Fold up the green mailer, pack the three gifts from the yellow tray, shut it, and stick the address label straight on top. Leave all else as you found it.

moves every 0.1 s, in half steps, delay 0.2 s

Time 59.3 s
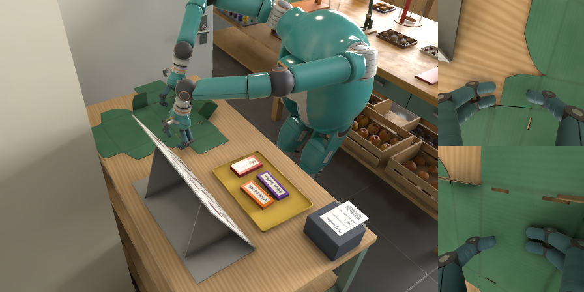C541 R452722565475593473562537569044t500469630i512530631m488530631e488636644 L462723507477597506430479568044t500531630i512470631m488470631e549655500

hold
hold
hold
Ri500503502 L489502504501500506500
L481502511503500510500
L480502514505500509500m500499501
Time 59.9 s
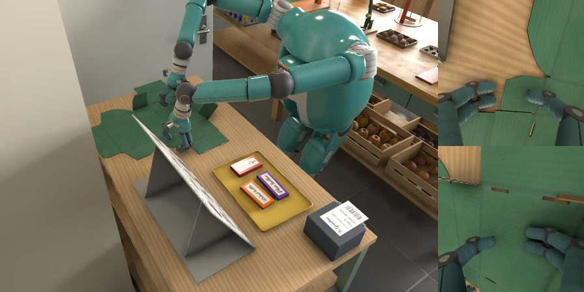C541 R452722565475593473562537569044t500469630i512530631m488530631e488636644 L462726507477597506430479568043t500531630i512470631m488471630e549657501

L486502515506500506500
L490498511509502507500
L494494506515502505500
L495488503521502508500m500505500
L497480502527504514500m500506499
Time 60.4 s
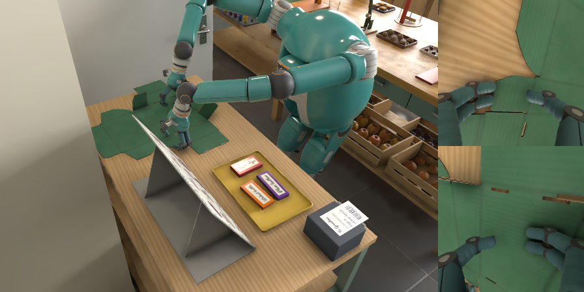C541 R452722565475593473562537569044t500469630i512530631m488530631e488636644 L459725509471595510432472568046t500531630i512470631m488466631e549657500

L496472505528504520500m500508498
L495470508527504526500m500509498
L493468511525502527500m500511497
L489470516522502522500m500512497
L484474524m500513497
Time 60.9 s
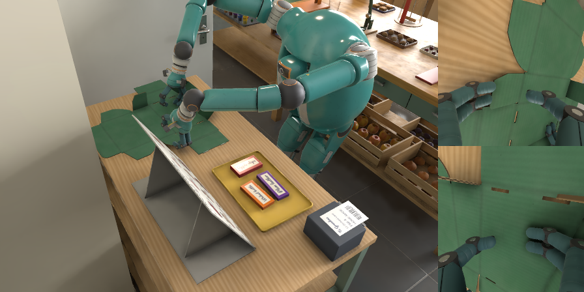C541 R452722565475593473562537569044t500469630i512530631m488530631e488636644 L459719509458586530440449561047t500531630i512470631m488464632e556659487

L481484530503500501500
L475488536494498494500
L473496537488498488500m500502503
L472498540487504487500m500497506
L473502541488510491500m500494507
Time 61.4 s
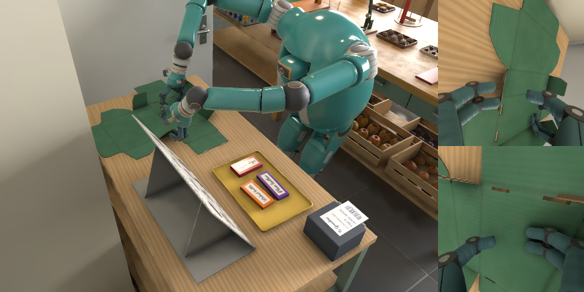C541 R452722565475593473562537569044t500469630i512530631m488530631e488636644 L456711514453580536444441558039t500531630i512470631m488479625e557657486

Ri500503502 L474506543487514501500m500490508
L476508542484516509500m500488507
L477504539485518514500m500491503
L478514538485518514500m500493502
L478524534485510511500m500496500
